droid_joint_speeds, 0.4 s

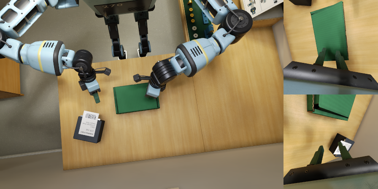R joints 125 46 -109 126 56 -75 -26, 505 -194 989, 57 -4 -82, 76 41 50, 47. L joints 117 30 -92 101 -89 71 138, 519 58 1010, 17 -28 -95, -90 35 -26, 32. Torso joints 446. Base. Camera 635 16 1827, -13 1 -99, 14 99 0

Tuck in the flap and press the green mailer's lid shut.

[-0.12, -0.11, -0.09, 0.03, -0.53, -0.33, 0.80, 0.57, -0.03, -0.09, -0.02, -0.14, 0.10, 0.07, 0.21, 0.71, 0.001, 0.000, 0.000, 0.000]
